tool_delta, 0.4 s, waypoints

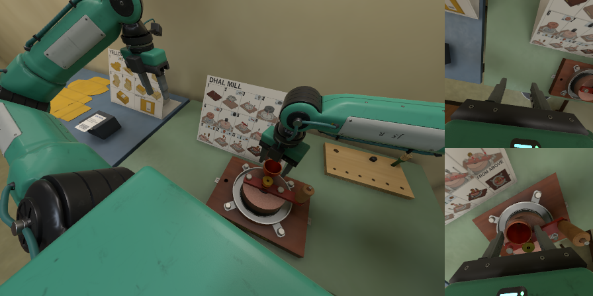R 158 388 255, 0 100 0, 72 0 -69, 67. L -206 247 438, 0 100 0, 91 0 -40, 53. Base. Camera 547, 0 76 64, 100 0 0

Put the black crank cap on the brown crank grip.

R549532472500500503500 L500500500 B500500500
